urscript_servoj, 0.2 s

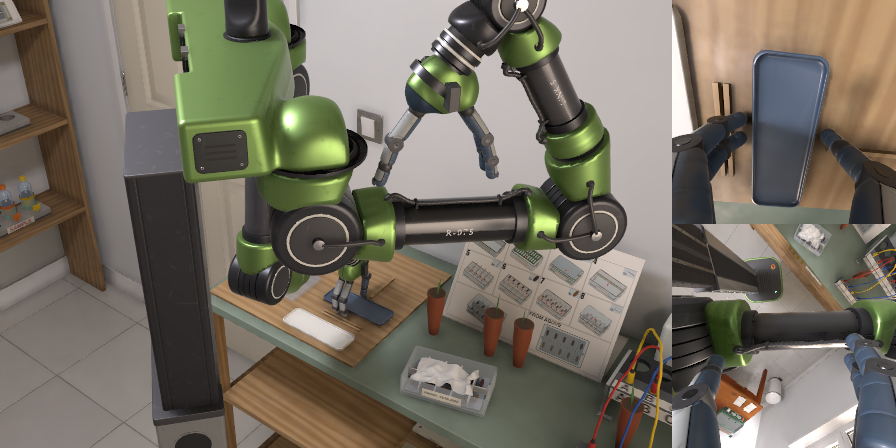R joints 4 80 131 3 109 -2, 244 -236 1645, 0 0 -100, 100 0 0, 126, tips 0 -75 146, 12 74 147, -12 74 147. L joints 50 -15 92 9 -38 166, 305 473 876, 0 1 -100, 75 66 0, 80, tips 0 49 146, 12 -48 147, -12 -48 147. Torso joints 842. Base. Camera -67 -1083 2128, 17 83 -54, 98 -21 0
servoj([0.0682, 1.3945, 2.2870, 0.0464, 1.9043, -0.0372]) # right
rq_move(0) # right
set_thumb([0.000, -0.075, 0.146]) # right
set_index([0.012, 0.074, 0.147]) # right
set_middle([-0.012, 0.074, 0.147]) # right
servoj([0.8748, -0.2611, 1.6106, 0.1570, -0.6589, 2.8937]) # left
rq_move(94) # left
set_thumb([0.000, 0.049, 0.146]) # left
set_index([0.012, -0.048, 0.147]) # left
set_middle([-0.012, -0.048, 0.147]) # left
set_torso([0.842])
set_base([0.000, 0.000, 0.0000])

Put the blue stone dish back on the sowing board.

servoj([0.8748, -0.2615, 1.6114, 0.1572, -0.6587, 2.8938]) # left
rq_move(127) # left
set_thumb([0.000, 0.038, 0.146]) # left
set_index([0.012, -0.036, 0.147]) # left
set_middle([-0.012, -0.036, 0.147]) # left
set_base([0.000, 0.000, 0.0003])
